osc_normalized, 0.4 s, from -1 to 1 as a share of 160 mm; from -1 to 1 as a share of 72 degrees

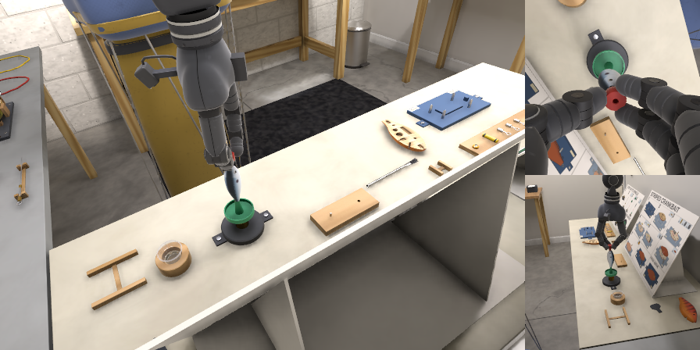R 655 -84 190, -6 3 -100, -88 47 7, 6, tips 0 -16 176, 15 12 177, -15 13 177. Base. Camera 1037 -197 484, -68 30 -66, 48 87 -10

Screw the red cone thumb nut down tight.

[-0.011, -0.008, 0.000, 0.005, -0.003, -0.566, 1.00, 0.000, 0.000, 0.000, 0.000, 0.000, 0.000, 0.000, 0.000, 0.000, 0.000, 0.000, 0.000]
